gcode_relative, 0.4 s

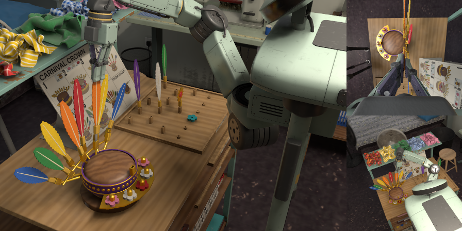R 661 94 354, 0 26 -97, 100 -1 0, 1. Base. Camera 54 896 874, 35 -76 -56, -91 -42 1

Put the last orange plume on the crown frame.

G91 G1 X0.4 Y2.1 Z-9.6 A0.0 B0.0 C0.0 S0.0
